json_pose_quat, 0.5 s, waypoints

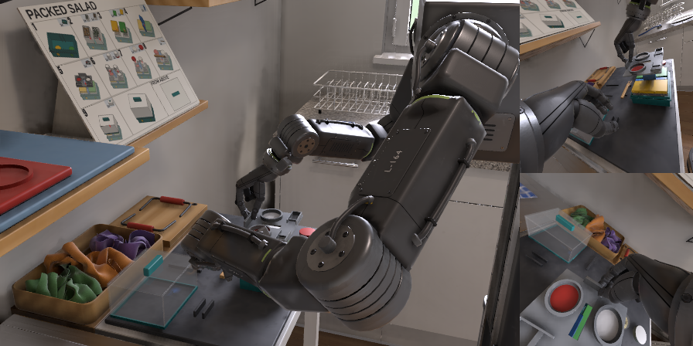R 434 -108 151, -3 16 -99, 100 -9 -4, 0, tips 12 34 104, 19 46 106, 3 46 105, -8 35 47, -18 35 42. L 425 117 148, -14 -36 -92, -62 76 -20, 20, tips 12 -23 105, 20 -55 105, 5 -56 105, -8 -34 55, -18 -33 49. Base. Camera 159 960 684, 22 -90 -37, -97 -23 1
{"right": {"position": [0.434, -0.108, 0.151], "rotation": [0.069, -0.736, -0.673, -0.042], "gripper": 0.000, "thumb": [0.012, 0.034, 0.104], "index": [0.019, 0.046, 0.106], "middle": [0.003, 0.046, 0.105], "ring": [-0.008, 0.035, 0.047], "little": [-0.018, 0.035, 0.042]}, "left": {"position": [0.425, 0.117, 0.148], "rotation": [0.128, 0.314, -0.929, 0.151], "gripper": 0.020, "thumb": [0.012, -0.023, 0.105], "index": [0.020, -0.055, 0.105], "middle": [0.005, -0.056, 0.105], "ring": [-0.008, -0.034, 0.055], "little": [-0.018, -0.033, 0.049]}, "base": [0.000, 0.000, 0.000]}

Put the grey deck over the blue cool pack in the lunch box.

{"right": {"position": [0.426, -0.107, 0.135], "rotation": [0.073, -0.736, -0.672, -0.037], "thumb": [0.017, 0.066, 0.087], "index": [0.016, 0.029, 0.098], "middle": [0.004, 0.031, 0.096], "ring": [-0.009, 0.036, 0.047]}, "left": {"position": [0.426, 0.117, 0.148], "rotation": [0.128, 0.315, -0.928, 0.152], "thumb": [0.013, -0.023, 0.105]}}
